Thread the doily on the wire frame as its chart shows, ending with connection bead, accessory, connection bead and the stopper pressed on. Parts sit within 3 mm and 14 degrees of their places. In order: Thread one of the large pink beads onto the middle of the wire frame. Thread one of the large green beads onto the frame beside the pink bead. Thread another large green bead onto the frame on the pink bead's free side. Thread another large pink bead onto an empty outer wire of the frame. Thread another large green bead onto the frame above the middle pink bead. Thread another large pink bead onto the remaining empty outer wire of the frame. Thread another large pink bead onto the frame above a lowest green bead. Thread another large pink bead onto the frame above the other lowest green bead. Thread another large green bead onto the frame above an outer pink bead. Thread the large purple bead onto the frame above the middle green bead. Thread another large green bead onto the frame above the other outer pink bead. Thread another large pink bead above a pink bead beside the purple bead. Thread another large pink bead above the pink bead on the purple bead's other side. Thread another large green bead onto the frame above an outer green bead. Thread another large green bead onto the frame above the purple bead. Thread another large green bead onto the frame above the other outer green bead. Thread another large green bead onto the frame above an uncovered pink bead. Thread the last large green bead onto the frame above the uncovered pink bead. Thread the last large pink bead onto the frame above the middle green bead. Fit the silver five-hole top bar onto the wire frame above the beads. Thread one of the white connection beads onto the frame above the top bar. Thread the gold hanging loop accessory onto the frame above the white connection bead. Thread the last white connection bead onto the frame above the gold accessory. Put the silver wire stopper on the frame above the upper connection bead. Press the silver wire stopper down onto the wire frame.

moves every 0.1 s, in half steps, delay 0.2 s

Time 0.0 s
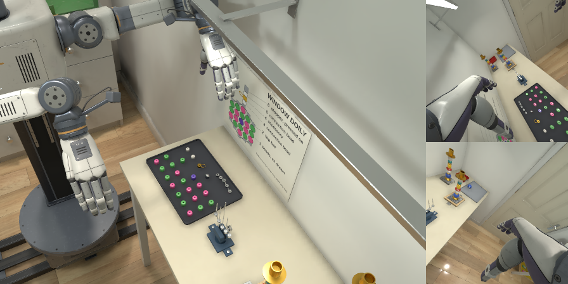C548 R449685381500600500548500412096t515488623i521606624m504606625r487607622l472604602e356654392 L512674463500600500452500588096t515512623i521394624m504394625r487393622l472396602e489667555

hold
R500498500
R500494500 L500502500
R500488500e500488500 Le505516491
R500482500e500480500 Le507524486
R500474500e500472500 Le509530481
R500472500e500470500 Le507530480
R500464500e500464500 Le505528481
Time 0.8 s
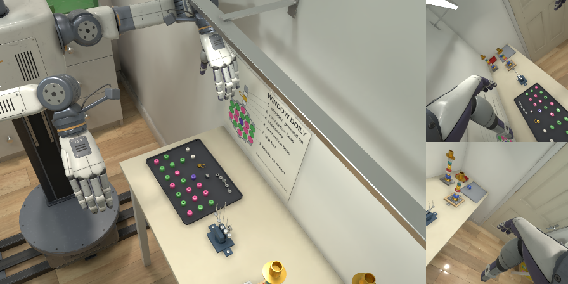C548 R449683381500600500548500412096t515488623i521606624m504606625r487607622l472604602e356652392 L512674463500600500452500588096t515512623i521394624m504394625r487393622l472396602e490669554

R500460500e500460500 L500502500e501524482
R500456500e500458500 Le497520484
R500454500e500454500 Le494514487
R500452500e500454500 Le492510491
R500452500e500452500 Le489506494
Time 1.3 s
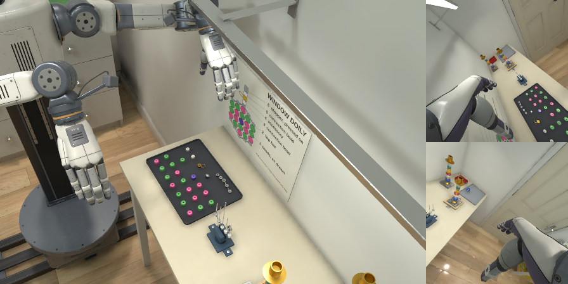C548 R449674381500600500548500412096t515488623i521606624m504606625r487607622l472604602e356644392 L512674463500600500452500588096t515512623i521394624m504394625r487393622l472396602e491675550

R500450500e500450500 Le488502497
R500452500e500450500 Le486498497
R500452500e500452500 Le485496500
R500454500e500454500 Le483494501
R500458500e499456498 Le484492503
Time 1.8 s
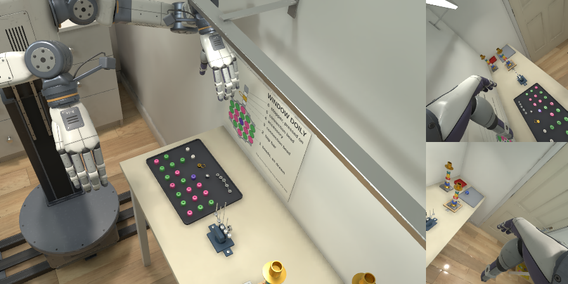C548 R449662381500600500548500412096t515488623i521606624m504606625r487607622l472604602e356632392 L512675463500600500452500588096t515512623i521394624m504394625r487393622l472396602e488677548

R500462500e499460498 L500500500e484490503
R500468500e500466500 Le486490504
R500474500e500474500 L500498500e490492502
R500480500e500480500 Le494494501
R500484500e500484500
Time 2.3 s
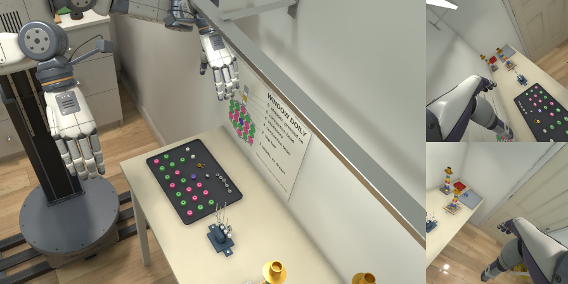C548 R449653381500600500548500412096t515488623i521606624m504606625r487607622l472604602e356622392 L512675463500600500452500588096t515512623i521394624m504394625r487393622l472396602e485675549

R500490500
hold
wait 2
Li499500500m500508500r500503501
Li497500500m500530494r500525500l501510505
Li495500500m501553474r501555484l504540505
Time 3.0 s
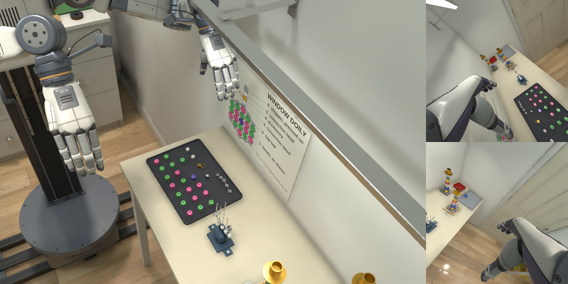C548 R449651381500600500548500412096t515488623i521606624m504606625r487607622l472604602e356619392 L512674463500600500452500588096t515512623i521394624m504394625r487393622l472396602e483674549

Li495500500m502551453r502558458l507562483
Lm502529458r502537446l506551456
Lr501512463l503523457
Lm500501492r501501485l500502474
Lr501500496l500500494
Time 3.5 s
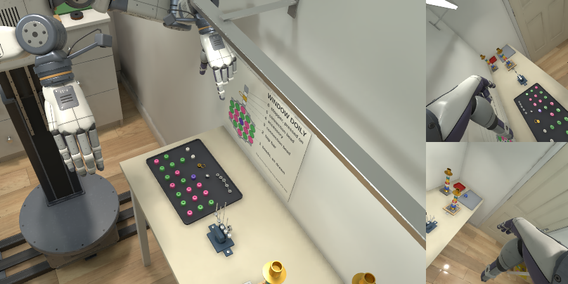C548 R449650381500600500548500412096t515488623i521606624m504606625r487607622l472604602e356619392 L512674463500600500452500588072t515512623i515395624m506455582r489459582l478459586e483674549

Lm500500499l501500498
Lr500500499l501500498
hold
L500502500t500497501i500506501
L498524494t500488502i500517502
L497552488t500489501i500516501
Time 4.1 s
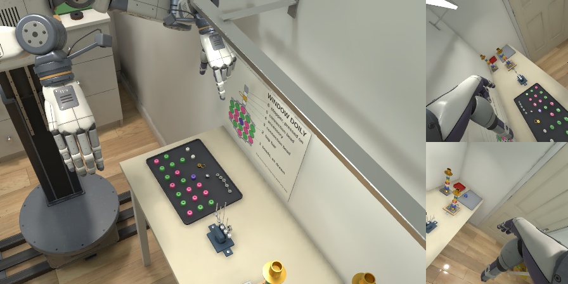C548 R449650381500600500548500412096t515488623i521606624m504606625r487607622l472604602e356619392 L512674463500600500452500588072t515512623i515395624m506456574r490460566l479461560e484674549

L493586479500494500500t500488500i500513500
L493606475498488501500t500491500i500512500
L489620470498478501500t500489500i500513500
L488622468497468503500t500488500i500512500
L489618464496462502500t500490500i500512500
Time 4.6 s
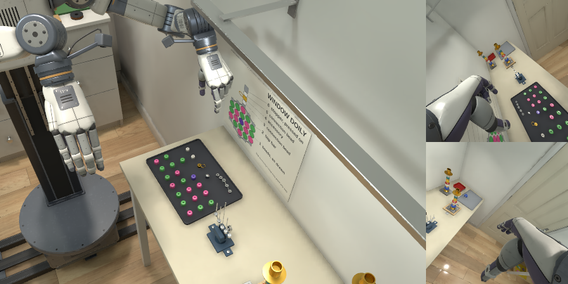C548 R449650381500600500548500412096t515488623i521606624m504606625r487607622l472604602e356619392 L511691459500600500448500585043t515495625i515418625m506456574r490460566l479461560e479681549

L487614460496460502500t500490500i500505500
L487614455496460502500t500491500i500505500
L486614452497458503500t500490500i500504500
L484612448496458502500t500498499i500505499
L483608444496460502500t501484496i502519495m500500498r500500498l500499498
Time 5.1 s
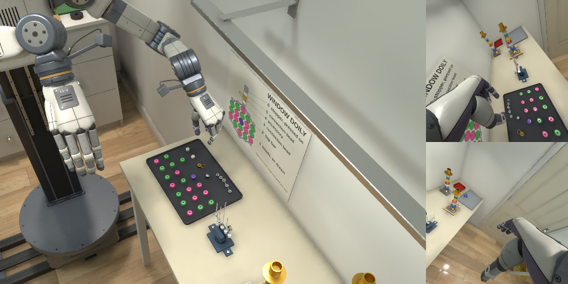C548 R449650381500600500548500412096t515488623i521606624m504606625r487607622l472604602e356619392 L508718450498600497424500566021t515479625i515431625m506456574r490460566l479461560e470695545

L483610444496460502500t500497499i500503499m500501500r499500500l500500499
L484610448496460502500t501482495i502514495m500500498r500500499l500500498
L485612454496464502500t499504502i498490503m500500501r500500501l500500501
L487612464498470501500i499491503
L492596477498482501500
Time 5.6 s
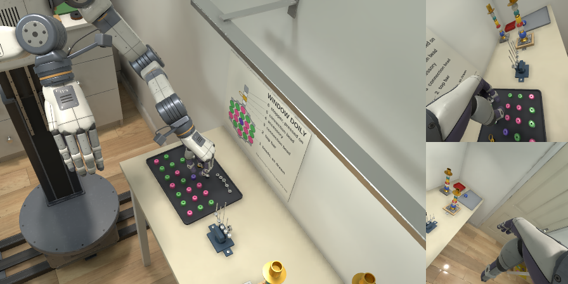C548 R449650381500600500548500412096t515488623i521606624m504606625r487607622l472604602e356619392 L505744437497600493407500538000t516464621i517446622m506457573r490460565l479461558e457710529

L496576491
L502544499
L501520502
hold
hold
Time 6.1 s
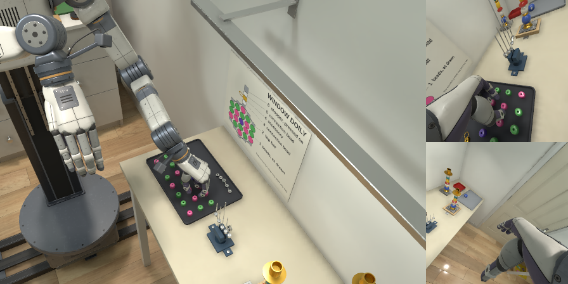C548 R449650381500600500548500412096t515488623i521606624m504606625r487607622l472604602e356619392 L503762433497600492404500528012t515473624i515434626m506456574r490460566l479461560e448715521

hold
L500516500
L500532500
L500538500
L500528500
L500514500
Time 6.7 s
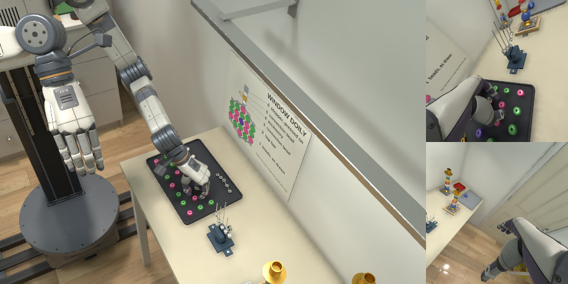C548 R449650381500600500548500412096t515488623i521606624m504606625r487607622l472604602e356619392 L503766433497600492404500528012t515473625i515434626m506456574r490460566l479461560e448715521

hold
hold
Lt500493500i500506500
hold
Li500506500
Lt500498499i500503499
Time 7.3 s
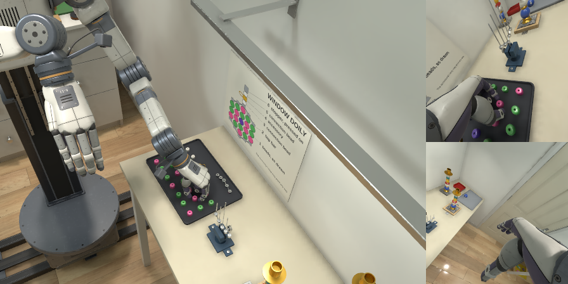C548 R449650381500600500548500412096t515488623i521606624m504606625r487607622l472604602e356619392 L503769433497600492404500528008t515470625i515437626m506456574r490460566l479461560e447716521

Lt501494498i501507498m500500499r500500499l500500499
Lt501490497i502511496m500500497r500500497l500500497
Lt501488496i502512496l501500497
Lm500500497r500500497
L500492500t501488496m500500497r500500497l501499498
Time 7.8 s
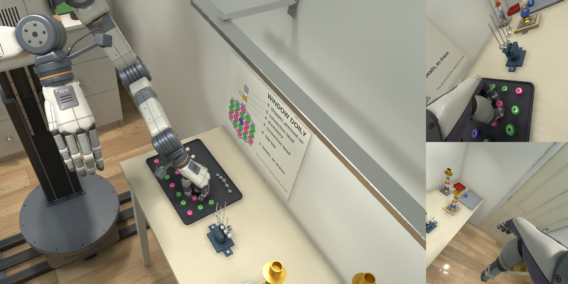C548 R449650381500600500548500412096t515488623i521606624m504606625r487607622l472604602e356619392 L503769433497600492404500528005t515468624i516440625m506456572r490460564l478461558e447716521

L502466495t501488497m500500497l501500498
L506436489m500500497r500500497l500500498e520492496
L516410471m500500497r500500497l500500498e532486478
L527400456e539480455
L536396441m500500497r500499498l500499498e541476434
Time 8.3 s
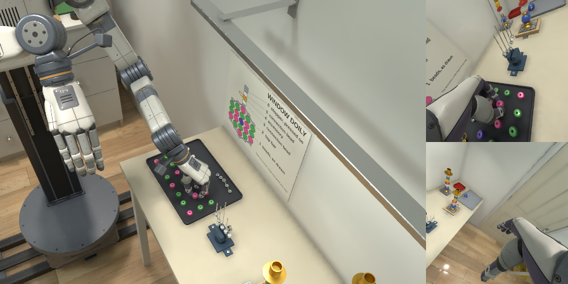C548 R449650381500600500548500412096t515488623i521606624m504606625r487607622l472604602e356619392 L504761432497600491404500528005t515468624i516440625m506456568r490460560l479460554e448715521

L538396436e542472425
L538400436m500500497r500499498l500499498e540466422
L538400436e540460420
L537400434
L539400433m500499499r499499499l500499499
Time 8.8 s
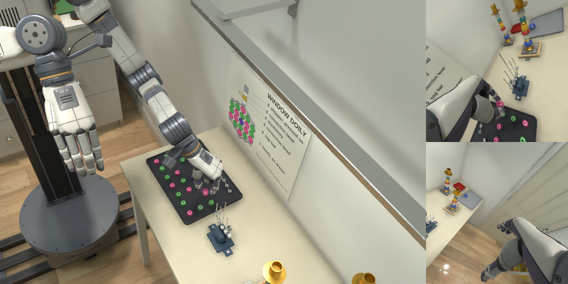C548 R449650381500600500548500412096t515488623i521606624m504606625r487607622l472604602e356619392 L512737419497600492404500528005t515468624i516440625m507456564r490459557l478459552e458709507

L540404431
L540418431
L534454442
L527490456
L516508476
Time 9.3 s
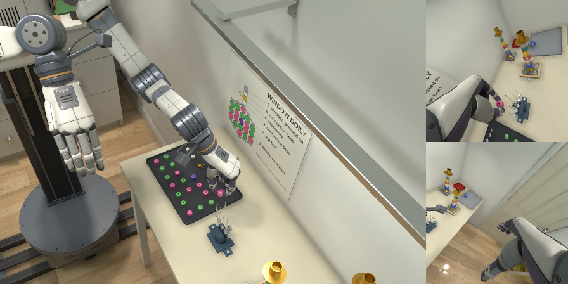C548 R449650381500600500548500412096t515488623i521606624m504606625r487607622l472604602e356619392 L521716403497600492404499528005t515467624i516440625m507455563r490458556l478458551e466697487

hold
hold
hold
L500506500
L500512500
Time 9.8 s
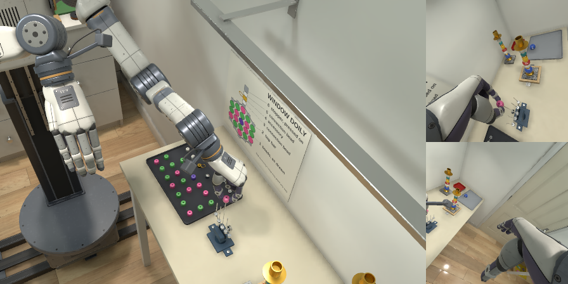C548 R449650381500600500548500412096t515488623i521606624m504606625r487607622l472604602e356619392 L524716398497600492404500528005t515467624i516440625m507455563r490458556l478458551e467693481

L500520500
L500526500
L500542500
L500560500
L500576500
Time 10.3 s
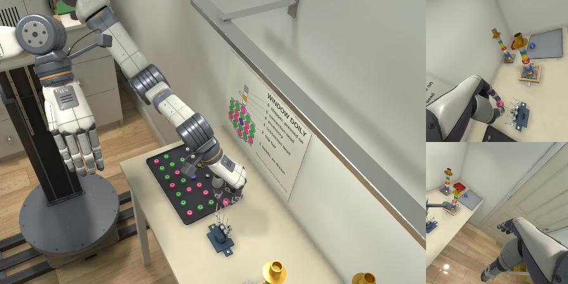C548 R449650381500600500548500412096t515488623i521606624m504606625r487607622l472604602e356619392 L524720398497600492404500528005t515467624i516440625m507455563r490458556l478458551e466694482

L500580500
L500568500
L500550500
L500526500
hold
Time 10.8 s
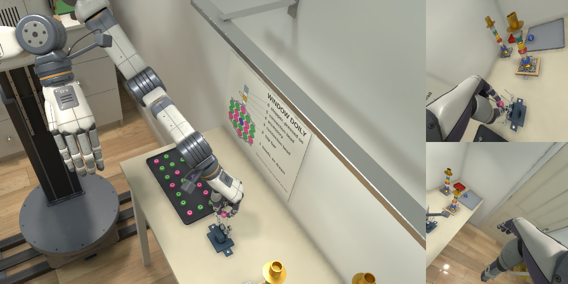C548 R449650381500600500548500412096t515488623i521606624m504606625r487607622l472604602e356619392 L524736398497600492404500528005t515468624i516440625m507455563r490458556l478458551e463697483

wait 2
L500498500t501491497i501508497r500499500
L500496500t500497499i500503499
L500488500t500501500i500499500r500501500
L500474500t500503500i500497500r500501500
L500444500t500505500i500495500
